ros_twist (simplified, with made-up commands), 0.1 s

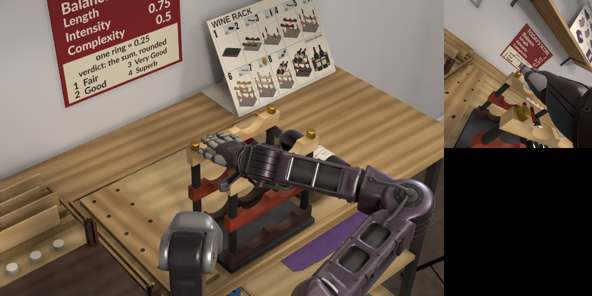R 533 -267 273, 35 1 -94, 94 4 35, 24, tips 47 87 62, 22 121 81, 4 126 89, -15 122 82, -33 103 71. Base. Camera -503 200 1209, 72 -33 -61, -41 -91 -1

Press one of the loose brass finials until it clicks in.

twist: {linear: {x: 0.010, y: 0.008, z: -0.068}, angular: {x: -0.02, y: -0.19, z: 0.04}}
gripper: {position: 0.024}
thumb: {thumb_x: 0.000, thumb_y: 0.000, thumb_z: 0.000}
index: {index_x: 0.000, index_y: 0.000, index_z: 0.000}
middle: {middle_x: 0.000, middle_y: 0.000, middle_z: 0.000}
ring: {ring_x: 0.000, ring_y: 0.000, ring_z: 0.000}
little: {little_x: 0.000, little_y: 0.000, little_z: 0.000}
cmd_vel: {linear: {x: 0.000, y: 0.000}, angular: {z: 0.00}}
